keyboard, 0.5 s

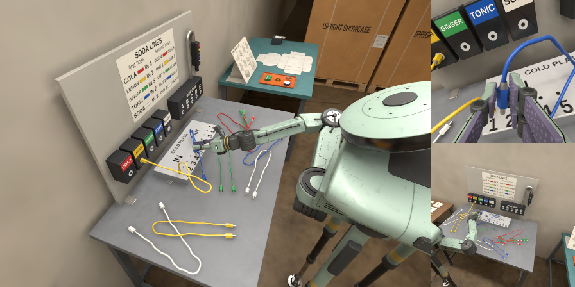R -93 732 804, -89 38 27, 40 34 85, 15. Base. Camera 915, -1 66 75, 100 1 0

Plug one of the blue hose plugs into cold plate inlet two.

> d1 f16 w4 i11 q2 j3 x15
